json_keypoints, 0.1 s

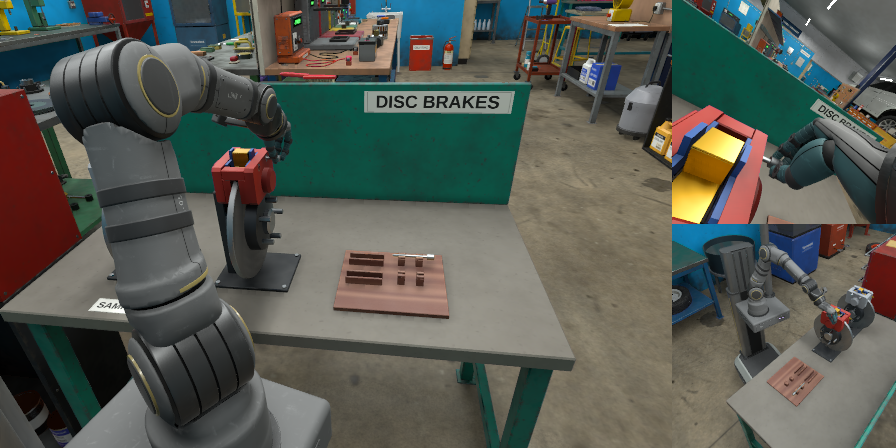R 567 185 1030, 22 23 -95, 97 -2 22, 5, tips 11 30 104, 17 48 106, 3 46 105. Base. Camera -165 -263 1350, 79 34 -50, 38 -92 -3
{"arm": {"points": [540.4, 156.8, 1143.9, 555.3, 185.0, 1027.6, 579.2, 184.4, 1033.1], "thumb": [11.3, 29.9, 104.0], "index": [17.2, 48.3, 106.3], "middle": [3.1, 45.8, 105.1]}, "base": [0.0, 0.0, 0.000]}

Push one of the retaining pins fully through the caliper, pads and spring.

{"arm": {"points": [537.5, 169.4, 1141.7, 554.1, 197.5, 1025.8, 573.6, 197.2, 1030.2], "thumb": [18.3, 52.1, 94.9], "index": [16.1, 27.4, 97.0], "middle": [4.0, 39.7, 101.9]}}
